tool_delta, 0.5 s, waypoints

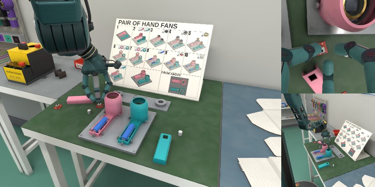R -158 380 606, 6 96 -27, -74 -14 -66, 25, tips 0 -21 152, 17 10 152, -18 10 153. Base. Camera 422, 0 51 86, 100 0 0

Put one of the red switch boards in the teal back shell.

R495497520500500499500t500500500i500501500m500500499 B500500500
